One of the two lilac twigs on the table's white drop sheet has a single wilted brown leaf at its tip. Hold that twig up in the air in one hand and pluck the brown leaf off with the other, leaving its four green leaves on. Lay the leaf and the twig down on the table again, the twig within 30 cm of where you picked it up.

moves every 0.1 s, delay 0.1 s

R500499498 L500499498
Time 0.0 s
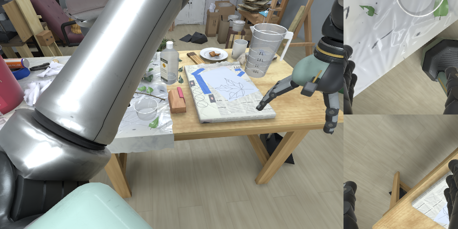C544 R577577331500600499422501563126t500425645i523574647m500574647r477574647e582497254 L447604384501600499578499437126t500576645i523426647m500426647r477426647e497509334

Li500498499r500498499
Li500490495r500490495
Li500486493r500486493
Li500480489r500480489
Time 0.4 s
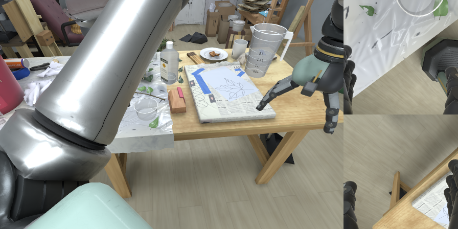C544 R577577331500600499422501563126t500425645i523574647m500574647r477574647e582497254 L447604384501600499578499437126t500576645i523423645m500426647r477423645e497509334

Li500485491r500485491
Li500487491r500487491
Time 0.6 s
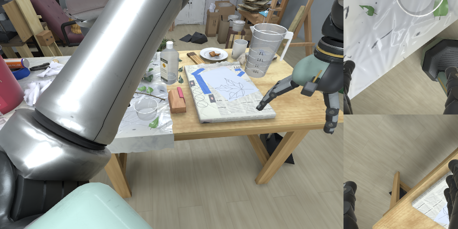C544 R577577331500600499422501563126t500425645i523574647m500574647r477574647e582497254 L447604384501600499578499437126t500576645i523412640m500426647r477412640e497509334

L500499499i500491493r500491493
hold
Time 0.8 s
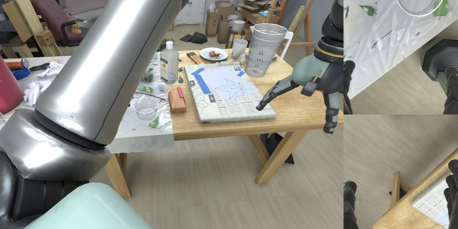C544 R577577331500600499422501563126t500425645i523574647m500574647r477574647e582497254 L447604384501600499578499437126t500576645i523403634m500426647r477403634e497509334

hold
L502498501501503500500t500496500m500504500
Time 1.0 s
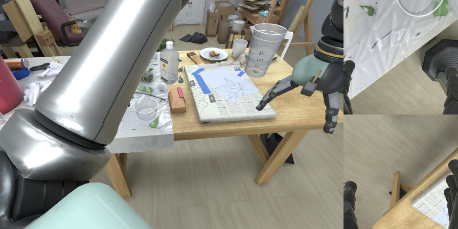C544 R577577331500600499422501563126t500425645i523574647m500574647r477574647e582497254 L447604384501600499578499437126t500576645i523398630m500426647r477398630e497510334

L506497505501507500500t500493500m500508500
L509497510502512501500t500490500m500510500e500498499
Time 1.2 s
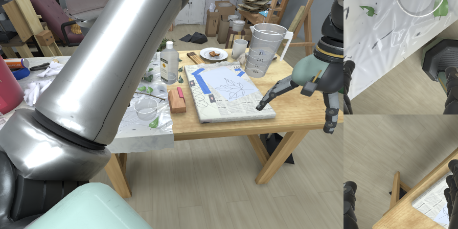C544 R577577331500600499422501563126t500425645i523574647m500574647r477574647e582497254 L447604385501600500577499436126t500575645i523398630m500427647r477398630e498510334

L512496514502516501500t500489500m500510500e498494497
L513495515503518501500t500491500m500510500e499497499
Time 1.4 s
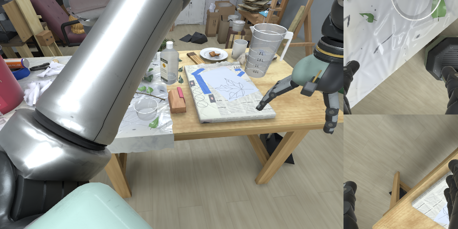C544 R577577331500600499422501563126t500425645i523574647m500574647r477574647e582497254 L449603387500600501571500429117t500569645i523398630m500434647r477398630e498509334

L514495516503519500500t500492500m500510500
L513496516503519501500t500494500m500511500
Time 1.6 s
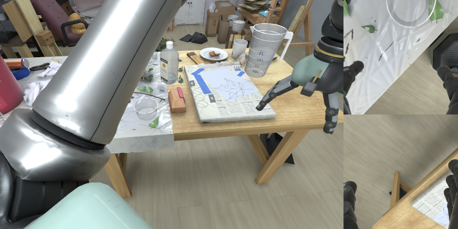C544 R577577331500600499422501563126t500425645i523574647m500574647r477574647e582497254 L452603391500600502561502420105t500563646i523398630m500440647r477398630e498508333

L513496516503519501500t500494500m500511500
L514496517503519500500t500494499m500511498
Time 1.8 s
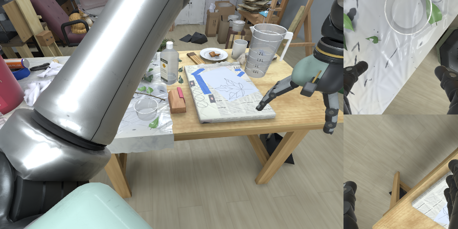C544 R577577331500600499422501563126t500425645i523574647m500574647r477574647e582497255 L455602395500600504549504413095t500559646i523398630m500446647r477398630e498509334

L513496516503518500500t500493499m500511494
L513496516503518501500t500492499m500505498
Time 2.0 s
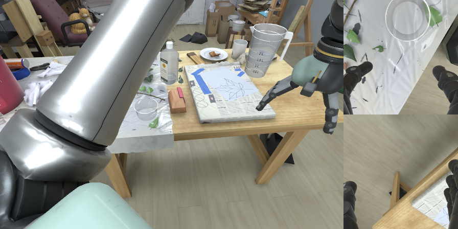C544 R577577331500600499422501563126t500425645i523574647m500574647r477574647e582497254 L458601399501600507535506407085t500556646i523398630m500453646r477398630e498511334

L513496516502519501500t500491499m500503496
L513496516502519501500t500491496
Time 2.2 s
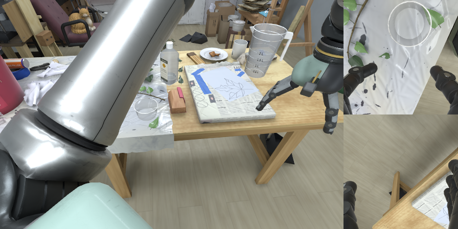C544 R577577331500600499422501563126t500425645i523574647m500574647r477574647e582497254 L460601403501600509522508403075t500552645i523398630m500459643r477398630e499512335

L513496516503518500500t500497498m500502499
L514496516503518500500t500495501i500501501m500512497r500501501e494503505
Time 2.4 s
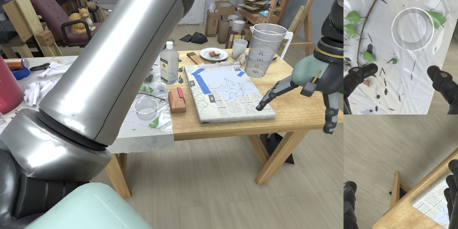C544 R577577331500600499422501563126t500425645i523574647m500574647r477574647e582497254 L463600407501600509508509401068t500547644i523398630m500460642r477398630e498513336

L513496516503519500500t500498499i500500499m500500499r500500499
L513495515503518501500t500496500m500502500
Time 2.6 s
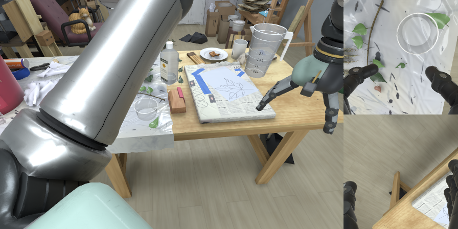C544 R577577331500600499422501563126t500425645i523574647m500574647r477574647e582497254 L466600410503599511494511401064t500545643i523398630m500463641r477398630e497514337

L512496514503517501500t500489498i500502501m500508498r500502501
L510496512502514500500t500484497i500504503m500519495r500504503
